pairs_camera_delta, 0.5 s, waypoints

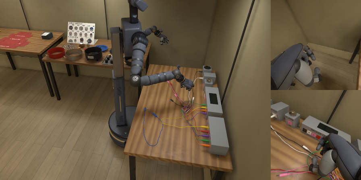R 420 -16 1726, 5 55 83, 99 7 -11, 13, tips 18 27 106, 17 66 108, 6 44 74, -10 40 66, -21 39 60. L 329 -504 2341, 19 92 33, -84 33 -44, 12, tips 17 -27 107, 17 -66 108, 6 -44 74, -10 -40 66, -21 -39 60. Base. Camera 2032, -1 -80 -60

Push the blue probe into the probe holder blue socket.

R: position x=-98 y=+119 z=-78 rotation rx=+0.2 ry=-14.8 rz=-11.3 grip=+1 thumb thumb_x=+0 thumb_y=-1 thumb_z=+0 index index_x=+0 index_y=+0 index_z=+0 middle middle_x=+0 middle_y=+0 middle_z=+0 ring ring_x=+0 ring_y=+0 ring_z=+0 little little_x=+0 little_y=+0 little_z=+0 | L: position x=+0 y=+0 z=+0 grip=+1 index index_x=+0 index_y=+0 index_z=+0 middle middle_x=+0 middle_y=+0 middle_z=+0 ring ring_x=+0 ring_y=+0 ring_z=+0 little little_x=+0 little_y=+0 little_z=+0 | base forward=+0 left=+0 turn_left=+0.0
